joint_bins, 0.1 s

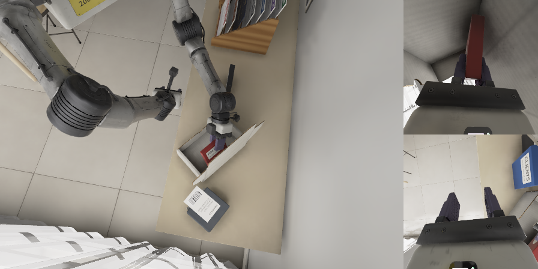R joints 94 6 -146 104 -2 18 -122, 334 16 964, -42 52 -75, 77 63 0, 52. L joints 19 0 -20 73 34 -52 88, 581 30 868, 48 -54 -69, 82 -1 57, 21. Torso joints 503. Camera 759 -246 1891, -23 24 -94, 67 74 3

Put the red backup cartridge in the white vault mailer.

128 128 128 128 128 128 128 140 129 128 128 125 129 130 126 153 128
